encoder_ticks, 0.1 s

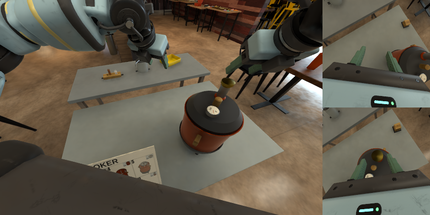R joints 131 43 -77 116 80 -89 -120, 521 -156 460, 57 12 -82, 21 -98 0, 60. L joints 134 36 -89 106 -101 77 58, 571 112 427, 55 -15 -82, -26 -97 0, 59. Torso joints 422. Base. Head 12 49. Camera 182 17 627, 64 14 -75, 21 -98 0
3541,2541,1172,3364,2960,1031,687,60,3574,2454,1033,3250,900,2928,2704,59,422,0,0,2048,2184,2606

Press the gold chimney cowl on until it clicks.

3578,2570,1213,3427,3023,982,723,62,3573,2454,1033,3250,900,2928,2703,59,422,0,0,2048,2184,2606
